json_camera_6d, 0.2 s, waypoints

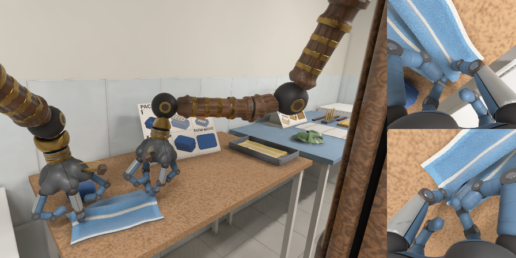R -142 201 788, -18 97 17, -61 -25 75, 3, tips 0 -11 179, 34 0 132, 1 12 179, -34 0 132. L -325 245 676, 12 93 35, 62 20 -76, 6, tips 0 10 179, 34 0 132, 1 -15 181, -34 0 132. Base. Camera 1292, 4 -96 -27
{"right": {"position": [-0.142, 0.201, 0.788], "rotation": [-0.769, -0.032, -0.638, -0.612, -0.251, 0.750], "gripper": 0.003, "thumb": [0.000, -0.011, 0.179], "index": [0.034, 0.000, 0.132], "middle": [0.001, 0.012, 0.179], "ring": [-0.034, 0.000, 0.132]}, "left": {"position": [-0.325, 0.245, 0.676], "rotation": [0.776, -0.304, 0.552, 0.619, 0.203, -0.759], "gripper": 0.006, "thumb": [0.000, 0.010, 0.179], "index": [0.034, 0.000, 0.132], "middle": [0.001, -0.015, 0.181], "ring": [-0.034, 0.000, 0.132]}, "base": [0.000, 0.000, 0.000]}

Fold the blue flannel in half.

{"right": {"position": [-0.142, 0.201, 0.788], "rotation": [-0.769, -0.032, -0.638, -0.612, -0.251, 0.750], "gripper": 0.000, "thumb": [0.000, -0.007, 0.178], "index": [0.034, 0.000, 0.132], "middle": [0.000, 0.003, 0.174], "ring": [-0.035, 0.000, 0.132]}, "left": {"position": [-0.326, 0.245, 0.677], "rotation": [0.776, -0.304, 0.552, 0.619, 0.203, -0.759], "gripper": 0.000, "thumb": [0.000, 0.007, 0.177], "index": [0.034, 0.000, 0.132], "middle": [0.000, -0.006, 0.176], "ring": [-0.034, 0.000, 0.132]}, "base": [0.000, 0.000, 0.000]}
